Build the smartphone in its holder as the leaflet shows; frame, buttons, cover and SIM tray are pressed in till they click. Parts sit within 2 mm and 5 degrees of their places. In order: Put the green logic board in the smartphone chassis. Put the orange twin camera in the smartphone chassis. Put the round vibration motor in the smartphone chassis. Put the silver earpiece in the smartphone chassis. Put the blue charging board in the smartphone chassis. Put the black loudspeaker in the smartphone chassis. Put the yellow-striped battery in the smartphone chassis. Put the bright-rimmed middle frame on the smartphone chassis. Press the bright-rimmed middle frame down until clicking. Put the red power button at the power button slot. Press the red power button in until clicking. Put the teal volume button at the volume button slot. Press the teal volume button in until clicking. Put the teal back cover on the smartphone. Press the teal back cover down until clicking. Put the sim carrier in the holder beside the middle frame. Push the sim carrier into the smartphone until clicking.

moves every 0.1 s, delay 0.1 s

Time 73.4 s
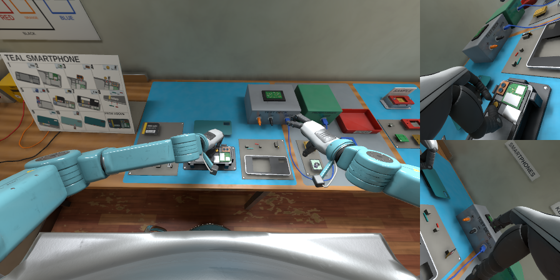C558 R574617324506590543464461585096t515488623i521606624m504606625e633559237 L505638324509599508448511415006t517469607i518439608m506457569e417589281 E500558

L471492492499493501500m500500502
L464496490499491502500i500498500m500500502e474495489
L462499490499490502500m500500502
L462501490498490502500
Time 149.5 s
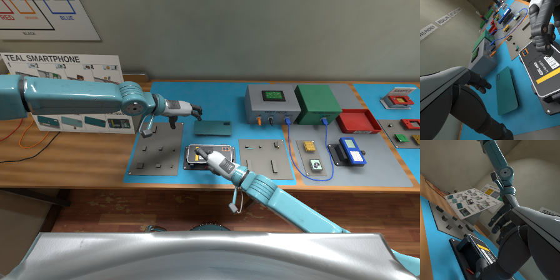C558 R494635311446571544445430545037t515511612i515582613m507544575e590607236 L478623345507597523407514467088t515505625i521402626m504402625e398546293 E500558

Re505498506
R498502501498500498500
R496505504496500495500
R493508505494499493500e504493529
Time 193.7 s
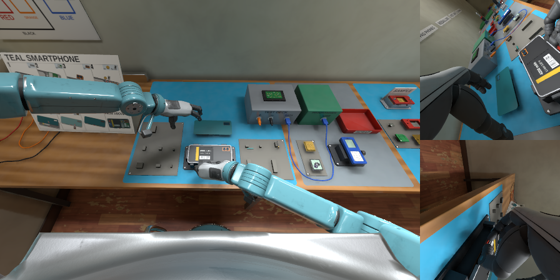C558 R499639310492572569401499489003t518534606i518558608m506544567e591604251 L478623345508597523406515468088t515505625i521402626m504402625e398545293 E500558

hold
hold
R500500501499500500500
hold
hold
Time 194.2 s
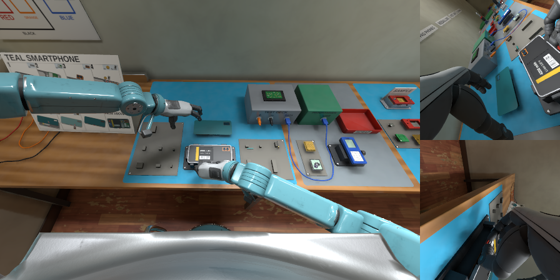C558 R499639310492572569401499489003t518534606i518558608m506544567e591604251 L478623345508597523406515468088t515505625i521402626m504402625e398545293 E500558

hold
R500500500499500501500
hold
R501500501
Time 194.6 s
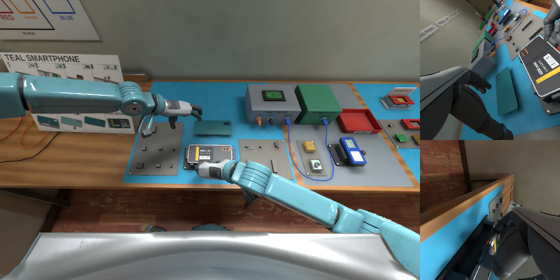C558 R499639310491573567401498489003t518534606i518558608m506544567e591604252 L478623345508597523406515468088t515505625i521402626m504402625e398545293 E500558

hold
R500500501
hold
hold
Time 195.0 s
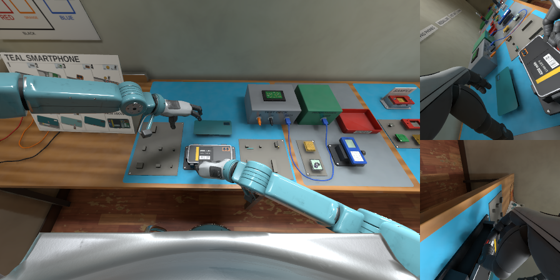C558 R499639311491573567401498489003t518534606i518558608m506544567e591604252 L478623345508597523406515468088t515505625i521402626m504402625e398545293 E500558

hold
hold
R500500500501500500500
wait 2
R500500500501500500500
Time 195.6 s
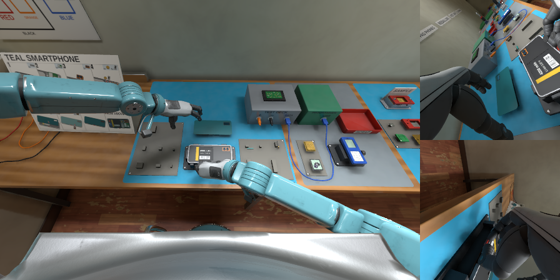C558 R499639311491573568401498489002t518534606i518558608m506544567e591604251 L478623345508597523406515468088t515505625i521402626m504402625e398545293 E500558

hold
hold
R500500500501500500500
hold
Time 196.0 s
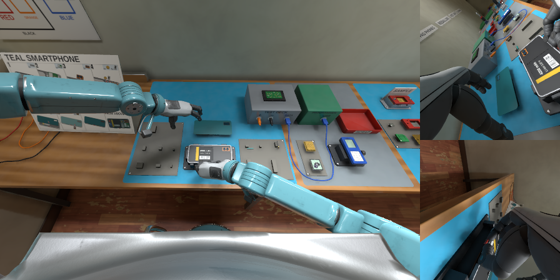C558 R499639311491572569401498489002t518534606i518558608m506544567e591604251 L478623345508597523406515468088t515505625i521402626m504402625e398545293 E500558

R500500500501500500500
hold
R500500500501500500500
hold
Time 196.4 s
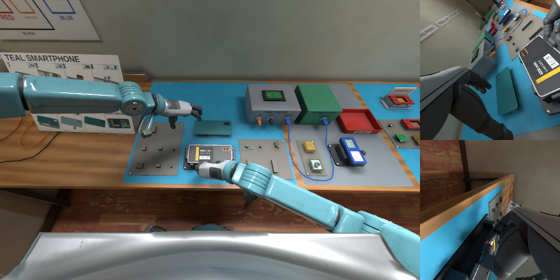C558 R499639311491571570401498489002t518534606i518558608m506544567e591604251 L478623345508597523406515468088t515505625i521402626m504402625e398545293 E500558

hold
R499500500501500500500
hold
hold
R501500500501500500500
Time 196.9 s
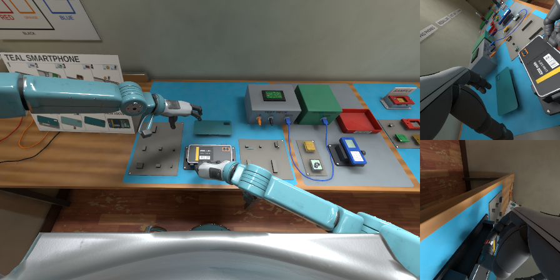C558 R499639311491570571401498489002t518534606i518558608m506544567e591604250 L478623345508597523406515468088t515505625i521402626m504402625e398545293 E500558

hold
R500500500
R500500500501500500500
hold
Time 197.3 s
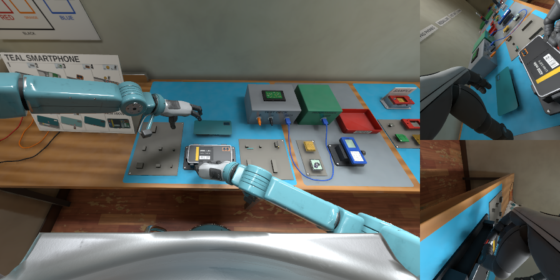C558 R499639311491569571401498489002t518534606i518558608m506544567e591604250 L478623345508597523406515468088t515505625i521402626m504402625e398545293 E500558

R500500500
R500500500501500500500
hold
R500500500501500500500
